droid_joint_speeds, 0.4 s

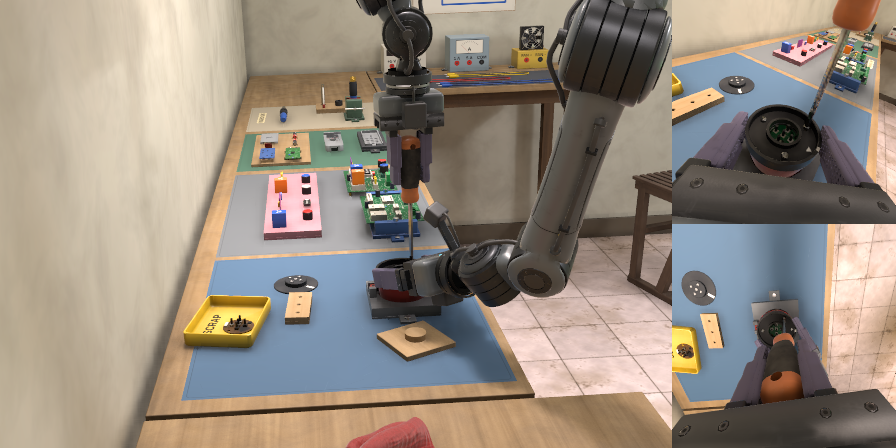R joints 66 10 -104 95 -72 -25 79, 330 6 201, -1 2 -100, -100 -9 1, 33. L joints 28 25 -116 58 43 21 -124, 343 37 57, 43 -85 -31, -89 -45 0, 81. Torso joints 669. Base. Camera 505 1181 544, -5 -94 -33, -100 7 -4

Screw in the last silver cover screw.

[-0.05, 0.02, 0.05, 0.03, -0.04, -0.12, 2.19, 0.79, 0.00, 0.00, 0.00, -0.01, 0.00, 0.00, 0.00, 0.24, 0.001, 0.000, 0.000, 0.000]
